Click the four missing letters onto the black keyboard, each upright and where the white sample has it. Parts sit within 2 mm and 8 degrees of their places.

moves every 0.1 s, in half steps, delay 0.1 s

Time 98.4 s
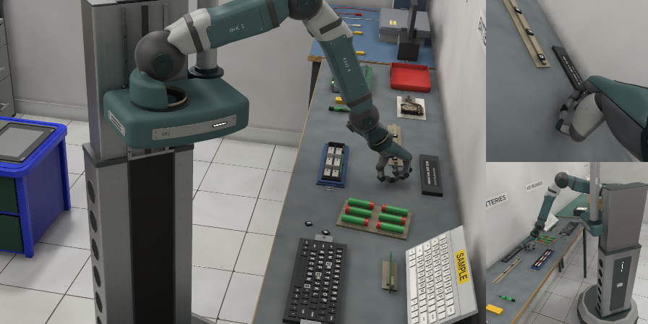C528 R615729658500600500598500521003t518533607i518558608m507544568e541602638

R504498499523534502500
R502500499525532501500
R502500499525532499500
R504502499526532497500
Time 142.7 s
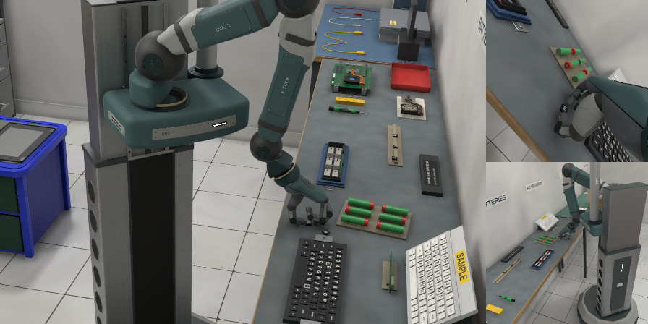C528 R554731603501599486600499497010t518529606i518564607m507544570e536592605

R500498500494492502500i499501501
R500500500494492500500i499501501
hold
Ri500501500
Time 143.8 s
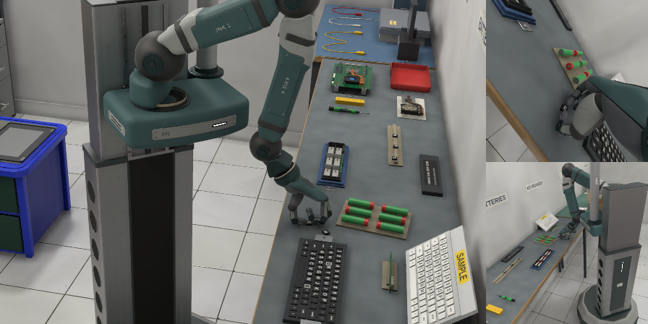C528 R554731603501598482600499502004t517533606i518561608m507544574e536592606

hold
Rt500498499i500499499
Rt501501498i501498498m500500497
hold
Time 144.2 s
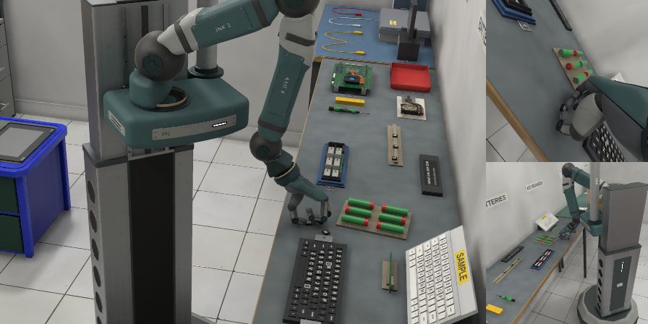C528 R554731603501598483600499502005t518532606i518559607m507544574e536592606

Rt500503499i500497499m500500497
Rm500500497
Rm500500497
Rm500500497
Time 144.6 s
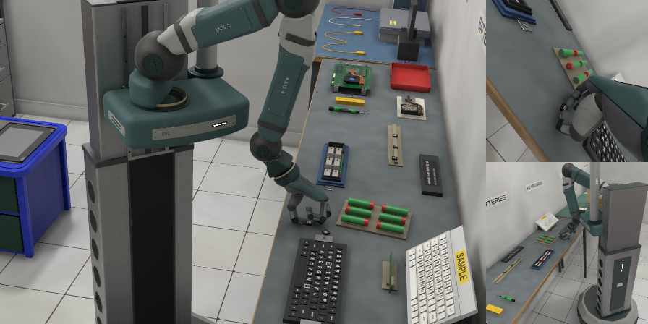C528 R554731603501598482600499502004t518533606i518560607m507544569e536592606

Rm500500497
hold
R500500500m500500497
R500498500
hold
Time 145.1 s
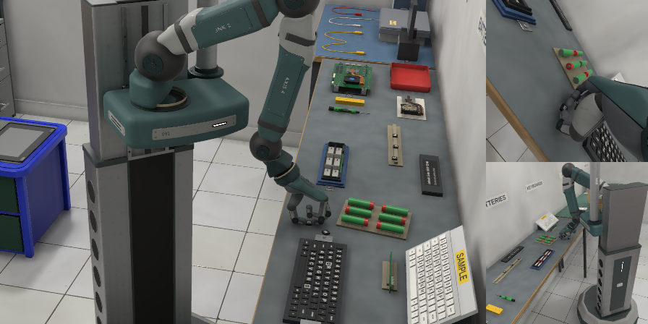C528 R554731603501598483600499502004t518533606i518560608m507544565e536591606

R500496500
R500496500
R500496500
R500496500
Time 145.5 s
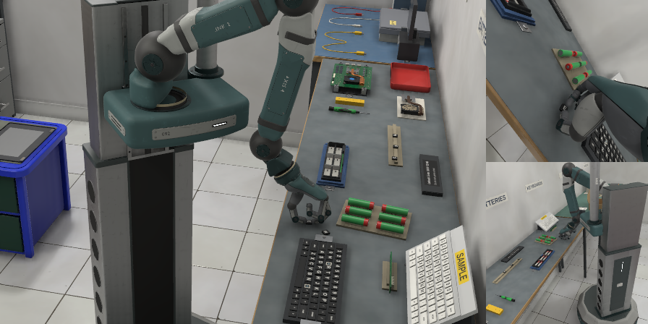C528 R554730603501598482600499502004t518533606i518559608m507544565e535591606

R500496500
hold
hold
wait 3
R499492498501500502500
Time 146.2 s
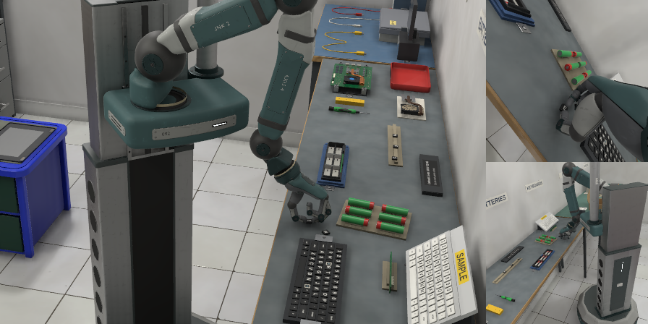C528 R554730603501598483600499502004t518533606i518559608m507544565e535590606

R501482496
R501476489501502502500
R503474481500504500500
R506474469498506501500
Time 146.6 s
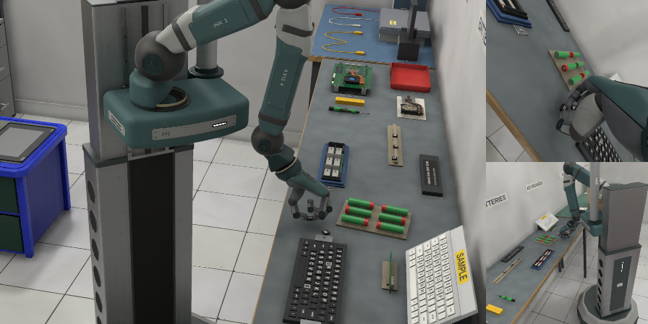C528 R555726602500598482600500500004t518533606i518559608m507544565e531585605

R508476456496508501500
R512480439494510500500
R514484423492510500500
R516490415492512500500
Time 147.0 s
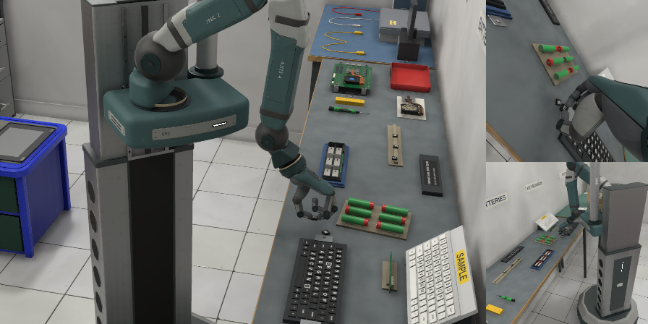C528 R557721591499598479600500494004t518533606i518559608m507544565e526580599

R516494410492512500500
R514500409492510502500
R513506413492510502500
R509512429492506500500
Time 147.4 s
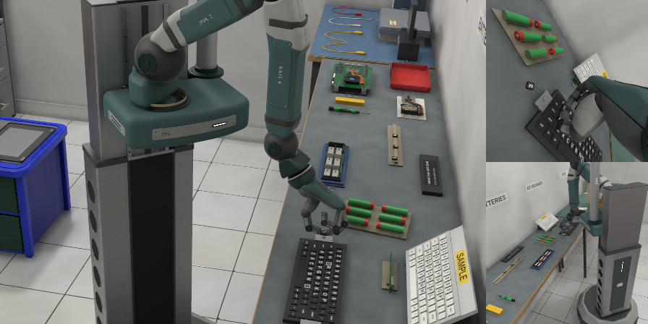C528 R560720572496597474599501486004t518533606i518559608m507544565e523582590

R506516446494504500500
R504518463496502499500
R500520479t500501500
R499514490498500501500i500498499m500500502
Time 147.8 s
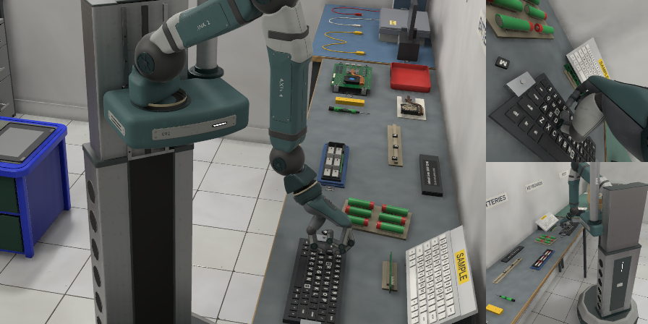C528 R562724561495596471599500483004t518533606i518559608m507544565e524586584

hold
Rm500500502
Ri501497499m500500502
hold
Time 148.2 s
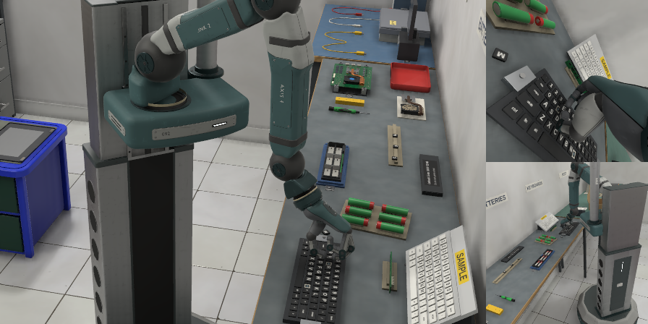C528 R562725560495595470599500483004t518533607i518559607m507544567e524587584

hold
hold
R500504500
R502510501
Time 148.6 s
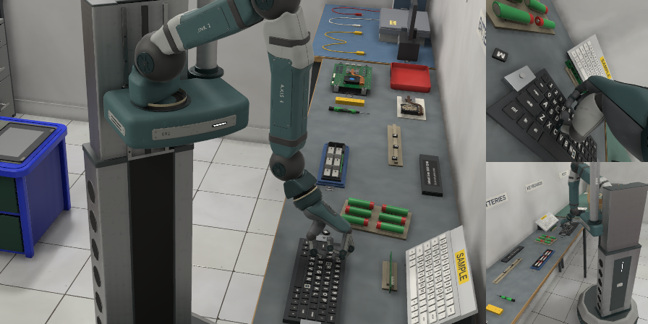C528 R562725560495595470599500483004t518532607i519559607m507544568e524587584

R502512501
R500510500
hold
hold
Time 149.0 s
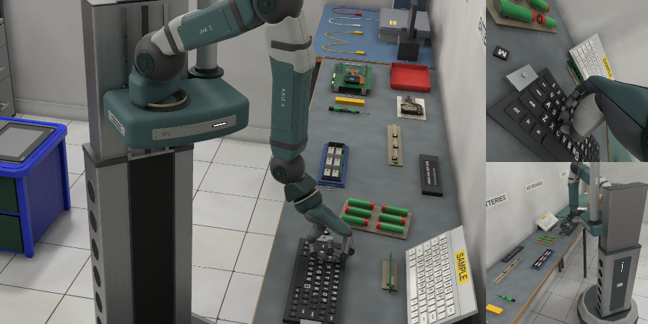C528 R562728560495595470599500483004t518532607i519559608m507544568e525589583

hold
hold
hold
Rt500501499i500499500
Rt499500500i500499500
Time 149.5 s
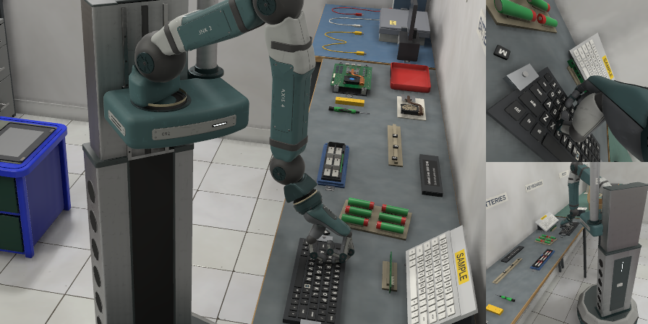C528 R562728560495595470599500483004t518532607i519559608m507544568e525589583

Rt500497500i500502500
Rt500495502i500504500
Rt500493500i499509500m500500502
Rt500496499m500500504
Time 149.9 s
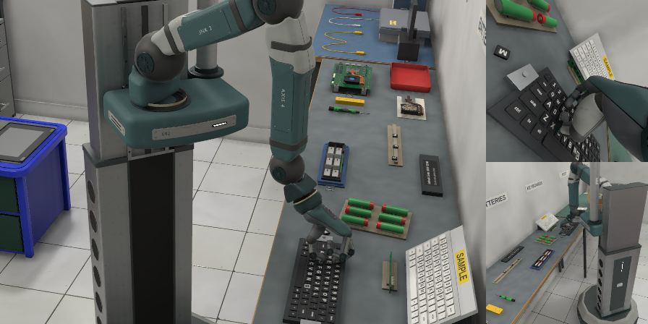C528 R562728560495595470599500483009t517529608i519561608m507544568e525589583

Rt500497499i499505500m500500505
Ri499502500
hold
Rt499500500m499500501
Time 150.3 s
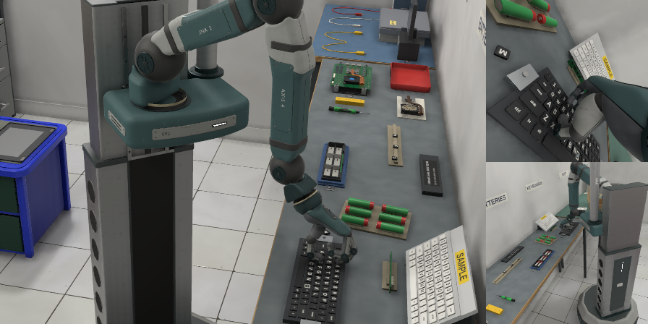C528 R562728561495595470599500483016t517525607i517568608m506544574e525589583

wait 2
R501484512500498500500m500500501
R500468531500492500500
R502464566498482501500
R502474597496474501500
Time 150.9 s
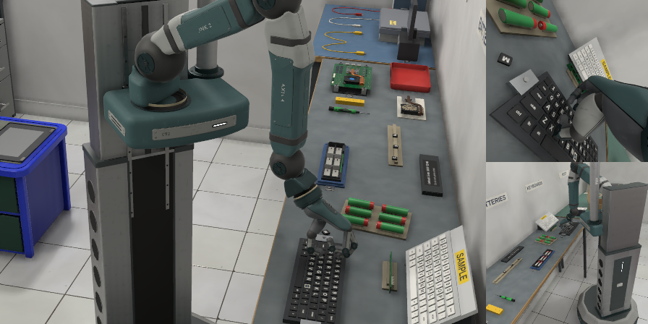C528 R562723565496595470599500487016t517525607i517568608m506544574e524584589

R503492615496468499500
R503508615496466499500
R503524591498474501500
R503532562500484500500
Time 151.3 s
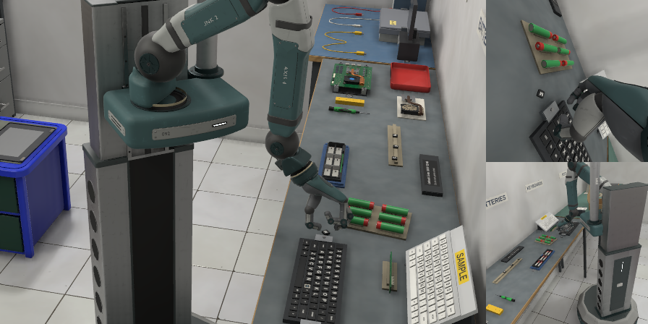C528 R563722588504594466599500511016t517525607i517568608m506544574e530584601

R503524532500492500500
R501508512
hold
hold
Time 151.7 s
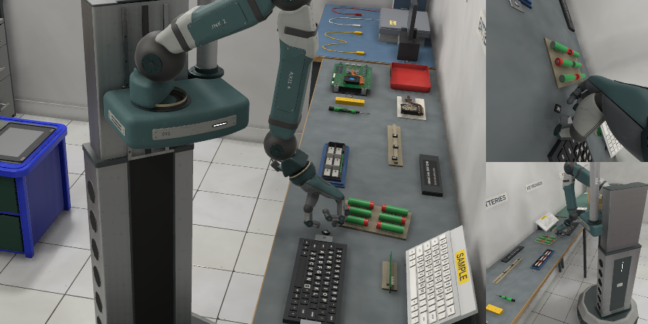C528 R563726594505594467599500516016t517525607i517568608m506544574e533587603

R501500502500500500500
hold
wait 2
R502512499
R504522501499500498500
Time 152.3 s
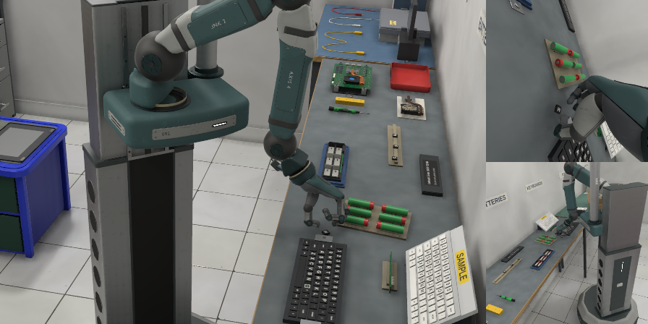C528 R563726594505594467599500516016t517525607i517568608m506544574e533588603

R502522501
R502516501
R500510500
hold
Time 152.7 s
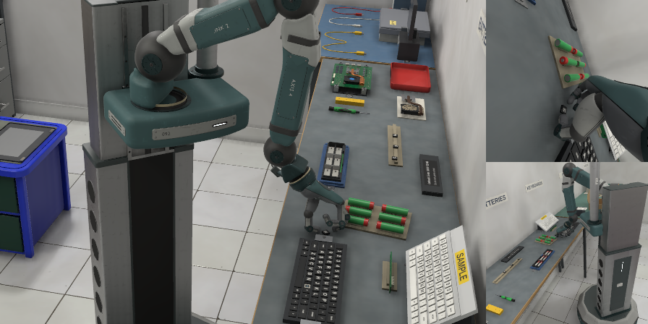C528 R564731594506594467599499517016t517525607i517568608m506544574e536592603

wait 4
R500502500
hold
hold
hold
Rt501505500i501495501
hold
hold
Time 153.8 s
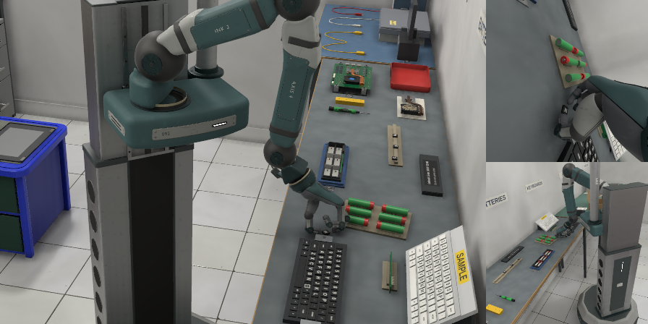C528 R564731594507594467599499517011t517529607i518565608m506544574e536592603

R498502501t500502500i500495500
Ri500495500
Rt500502500i500495500
Rt500503499i500495500
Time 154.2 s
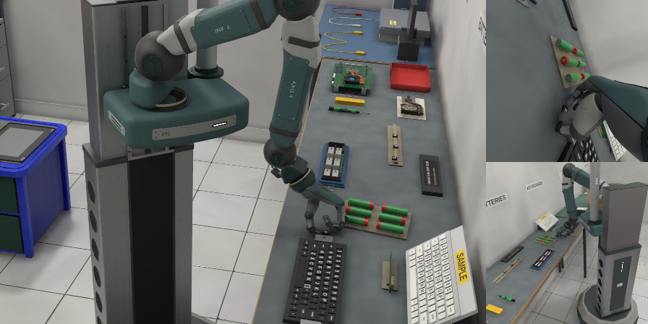C528 R564731595506594467599499517006t517531607i518560608m506544574e536592603

Rt500504499i500495500
Rt500500499i500499499
Rt501502498i501498498m500500498
Ri501497498m500500497
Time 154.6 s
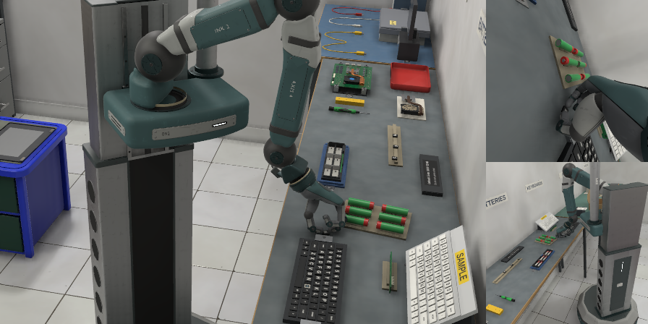C528 R564731595506594467599499517004t517532606i518559607m506544574e536592603

Rt501503499m500500497
Ri500496499m500500497
Rt500502499m500500497
Rm500500497
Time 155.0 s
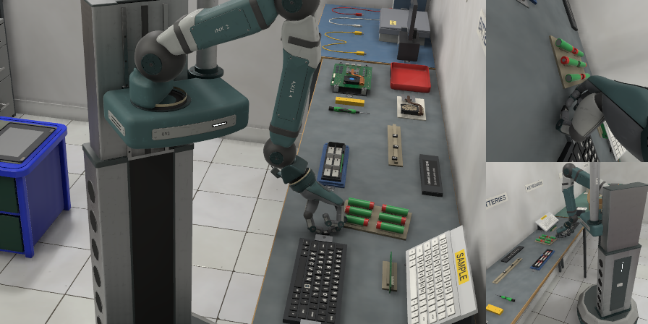C528 R564731595506594467599499517004t518533606i518559608m506544570e536592603

R499502498502504501500
R499502498509512502500m500500497
R499502496517520501500
R501502496523528500500
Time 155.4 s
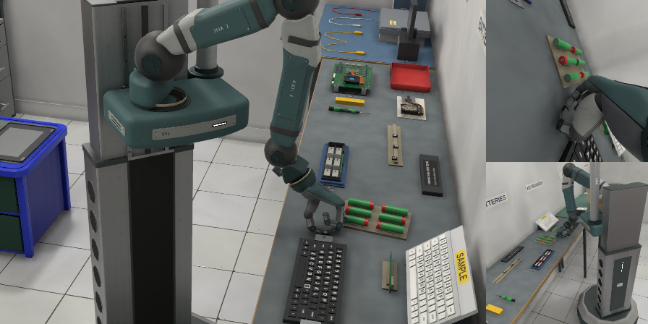C528 R564731595503596473600499509004t518533606i518559608m506544566e535591602

R501502496525532499500m500501498
R501502496523532500500
R499502496518526499500
R499502496514520498500
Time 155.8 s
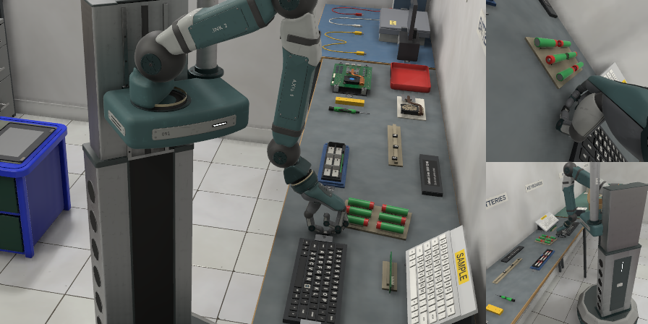C528 R564731595499599489599499486004t518533606i518559608m506545565e534591601

R499502498510514499500
hold
hold
hold
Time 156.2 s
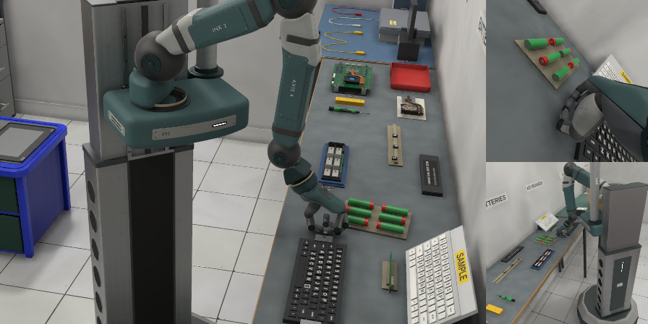C528 R564731595499600493598499480004t518533606i518559608m506545565e534590600

Rt500501500i501497499
Rt499500500i500499500
Rt500497501i500502500
Rt500495501i499505500
Rt500494500i499507500m500499502
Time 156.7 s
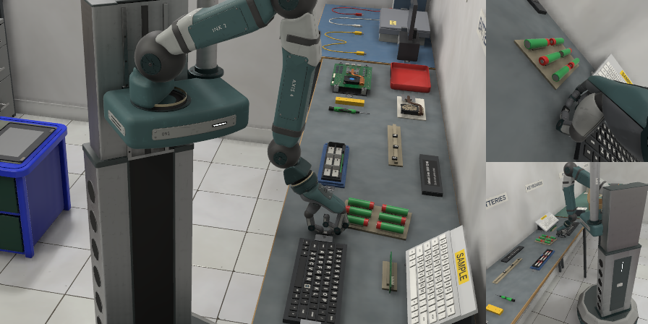C528 R564731595499600493598499480007t518530607i518561608m506545565e534591600

Rt500497500i499507500m500499505
Ri499506500m500499507
Rm500500506
Rm500500504
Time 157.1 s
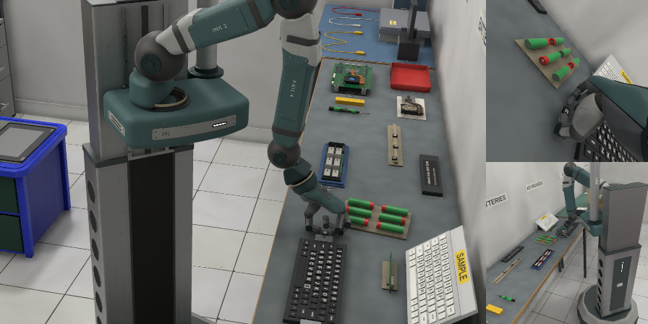C528 R564731595499600493598499480013t518527607i517568608m506544570e534591600

Rm500500503
Ri500499500
hold
hold
R499498498498496501500i500499500
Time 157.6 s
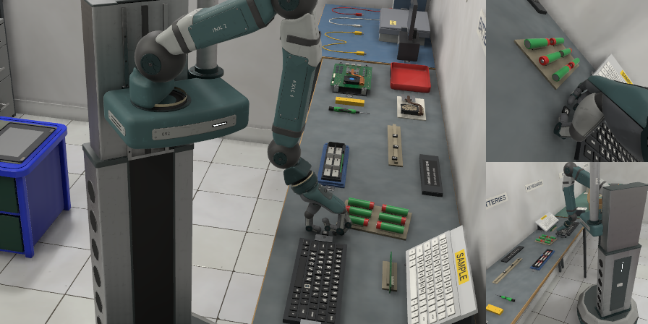C528 R564731595499600493598499480013t518527607i517568607m506543574e534591600

R499498496494494500500t500501499
R498498494t500504499i501497499m500500497
R498500494498498501500
R499502498t499500500i500499500m500500501
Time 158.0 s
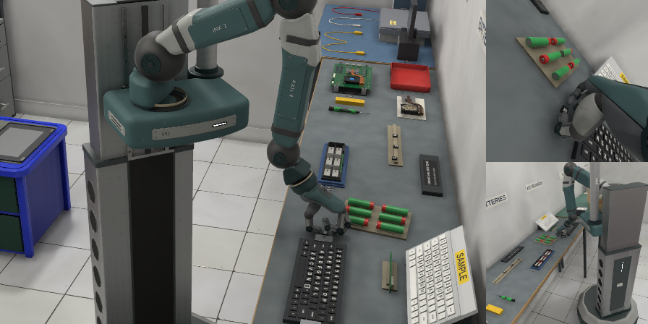C528 R563731593499600490599499483009t518530606i518565607m506544572e534591600

Rt500498501
R500502500
hold
Rt500499500
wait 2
Rt500505500i500496501
hold
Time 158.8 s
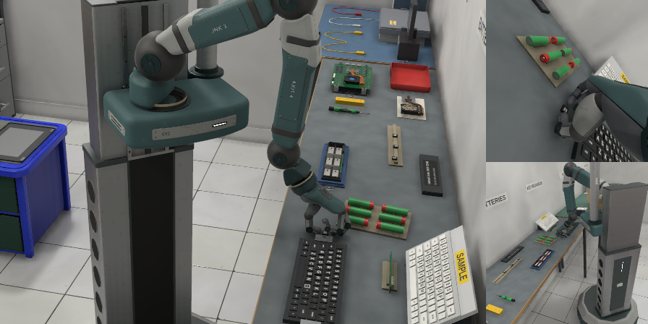C528 R563732593499600490599499483011t518528606i517566607m506543574e534591600

Ri500495500
Ri501495500
Rt500501500i501495500
Rt500498500i500500501
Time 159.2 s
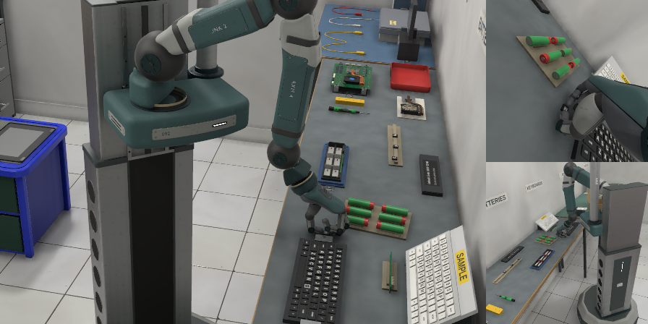C528 R564731593499600490599499483004t517533607i518560608m506543574e534591600

Rt500500499i500499499m500500499
Rt500502498i500498498m500500497
Rt500502499
Rt500503499i500496499m500500497
